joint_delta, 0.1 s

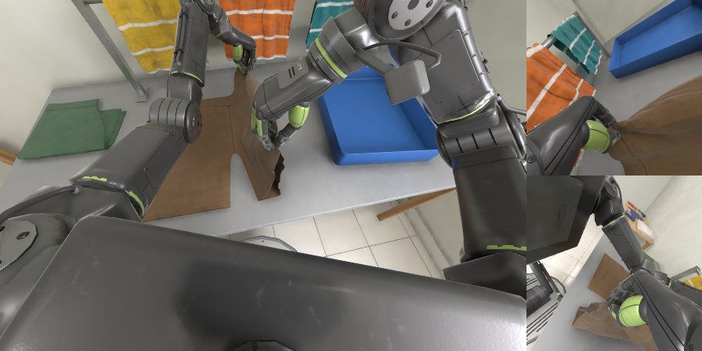R joints 79 20 -51 117 102 -89 -6, 298 23 243, -2 0 -100, -24 97 0, 0, tips 16 47 121, 21 58 126, 5 55 125, -13 51 122, -28 52 109. L joints 68 5 -2 50 32 -91 -43, 670 175 133, -1 0 -100, -67 74 1, 0, tips 14 -43 122, 16 -58 125, 4 -57 126, -13 -51 121, -27 -52 109. Torso joints 337. Base. Head 10 62. Camera 87 12 507, 46 8 -88, 17 -98 0

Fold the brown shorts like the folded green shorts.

R499501501501500501500500t503527485i498478490m500490495r500500499l500500500 L502500500498500500499500t505470484i504521491m501512495r500500500l500500500 B500500500
